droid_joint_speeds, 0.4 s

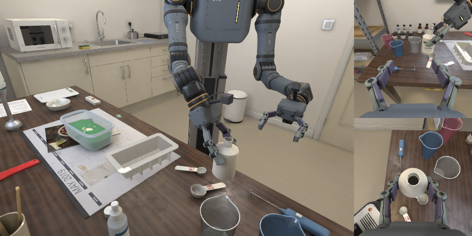R joints 34 -3 66 27 -70 -47, 694 -86 158, 47 47 -75, 71 -71 0, 62. L joints 5 3 91 64 -47 115, 616 88 179, 71 -64 -28, -67 -74 0, 92. Torso joints 793. Camera 1157 -243 501, -89 4 -45, 3 100 2

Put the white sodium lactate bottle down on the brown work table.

[-0.17, 0.40, 0.06, 0.20, 0.22, 0.22, 0.50, 0.00, 0.00, 0.00, 0.00, 0.00, 0.00, 0.13, 0.000]
